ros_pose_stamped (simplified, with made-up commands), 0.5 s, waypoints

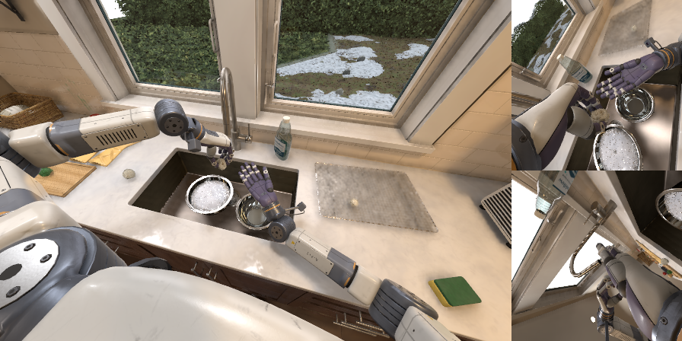R 499 169 1128, 30 36 88, 56 68 -47, 29, tips 56 104 74, 27 143 97, 4 153 102, -18 144 98, -40 121 88. L 468 297 1124, -2 2 -100, -81 59 3, 22, tips 15 -27 125, 21 -63 126, 4 -64 126, -13 -57 122, -28 -59 109. Base. Head 22 48. Camera 122 30 1550, 62 25 -74, 38 -93 0
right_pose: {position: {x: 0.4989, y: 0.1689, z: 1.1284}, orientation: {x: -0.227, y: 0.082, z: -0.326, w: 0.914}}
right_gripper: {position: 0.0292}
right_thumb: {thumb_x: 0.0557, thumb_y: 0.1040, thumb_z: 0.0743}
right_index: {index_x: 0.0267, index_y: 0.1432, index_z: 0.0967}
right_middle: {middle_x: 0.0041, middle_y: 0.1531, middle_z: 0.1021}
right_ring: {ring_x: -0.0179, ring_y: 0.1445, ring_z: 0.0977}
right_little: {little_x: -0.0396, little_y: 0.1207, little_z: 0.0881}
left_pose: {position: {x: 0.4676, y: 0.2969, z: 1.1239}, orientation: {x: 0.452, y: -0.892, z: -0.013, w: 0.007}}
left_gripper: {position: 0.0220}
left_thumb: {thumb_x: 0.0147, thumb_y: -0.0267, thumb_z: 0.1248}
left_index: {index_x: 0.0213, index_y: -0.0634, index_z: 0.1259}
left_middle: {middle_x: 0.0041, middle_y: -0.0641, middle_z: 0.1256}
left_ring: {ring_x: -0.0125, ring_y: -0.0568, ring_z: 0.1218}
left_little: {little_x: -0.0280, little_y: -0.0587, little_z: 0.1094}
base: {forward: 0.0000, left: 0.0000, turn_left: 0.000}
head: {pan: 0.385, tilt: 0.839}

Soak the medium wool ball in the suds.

right_pose: {position: {x: 0.4995, y: 0.1688, z: 1.1280}, orientation: {x: -0.228, y: 0.083, z: -0.326, w: 0.914}}
right_gripper: {position: 0.0296}
right_thumb: {thumb_x: 0.0556, thumb_y: 0.1042, thumb_z: 0.0745}
right_index: {index_x: 0.0266, index_y: 0.1433, index_z: 0.0966}
right_middle: {middle_x: 0.0039, middle_y: 0.1536, middle_z: 0.1017}
right_ring: {ring_x: -0.0175, ring_y: 0.1448, ring_z: 0.0976}
right_little: {little_x: -0.0402, little_y: 0.1230, little_z: 0.0848}
left_pose: {position: {x: 0.4831, y: 0.1843, z: 1.1143}, orientation: {x: 0.428, y: -0.904, z: -0.001, w: -0.002}}
left_gripper: {position: 0.0073}
left_thumb: {thumb_x: 0.0149, thumb_y: -0.0298, thumb_z: 0.1243}
left_index: {index_x: 0.0212, index_y: -0.0614, index_z: 0.1254}
left_middle: {middle_x: 0.0042, middle_y: -0.0636, middle_z: 0.1249}
left_little: {little_x: -0.0279, little_y: -0.0587, little_z: 0.1094}
base: {forward: -0.0001, left: 0.0002, turn_left: 0.000}
